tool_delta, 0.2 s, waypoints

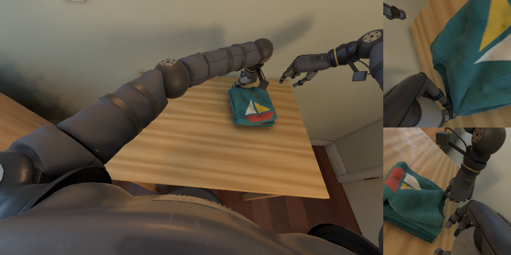R 401 424 451, -5 99 16, -96 -9 26, 25, tips 15 19 124, 15 75 125, 7 43 74, -10 40 66, -22 39 59. L 209 489 503, -51 82 24, -84 -43 -33, 0, tips 14 -40 125, 17 -52 126, 6 -45 63, -10 -43 56, -22 -41 51. Camera 1341, 0 87 49, 100 0 0

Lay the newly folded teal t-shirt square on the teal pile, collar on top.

R500500499500500500499t500500500i500500500m500500500r500500500l500500500 L503497503505500498500t507457475i509541473m500500500r500500499l501501501
